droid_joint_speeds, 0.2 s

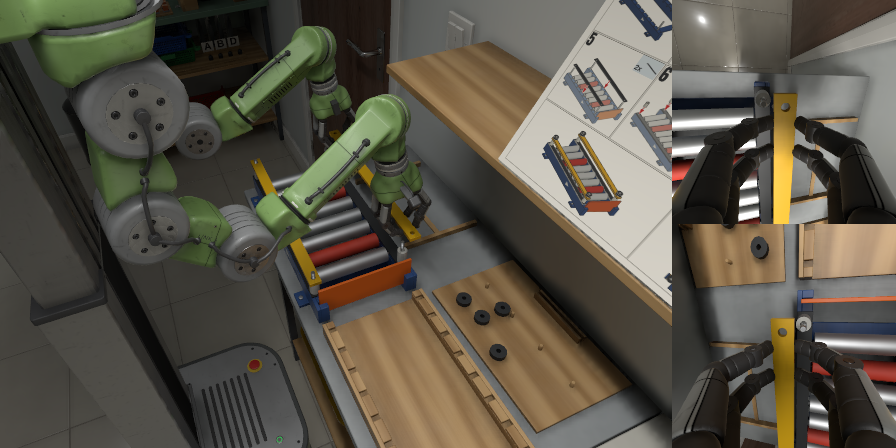R joints -11 -12 44 88 125 138 -43, 495 -129 125, 20 0 -98, -98 1 -20, 19, tips 18 -18 146, 18 17 147, -18 17 146, -18 -18 146. L joints 0 -10 39 92 55 -141 -125, 497 197 125, 20 0 -98, 98 0 20, 19, tips 18 18 146, 18 -17 146, -18 -18 146, -18 18 146. Torso joints 774. Base. Camera 118 -758 799, 25 69 -68, 92 -39 -5

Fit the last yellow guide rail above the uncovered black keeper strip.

[0.00, 0.00, 0.00, 0.00, 0.00, 0.00, 0.00, 0.96, 0.000, 0.000, 0.000, 0.000, 0.000, 0.000, 0.000, 0.000, 0.000, 0.000, 0.000, 0.000, -0.01, 0.01, 0.00, -0.02, 0.00, -0.02, 0.01, 0.96, 0.000, 0.000, 0.000, 0.000, 0.000, 0.000, 0.000, 0.000, 0.000, 0.000, 0.000, 0.000, 0.000, 0.000, 0.000, 0.00]
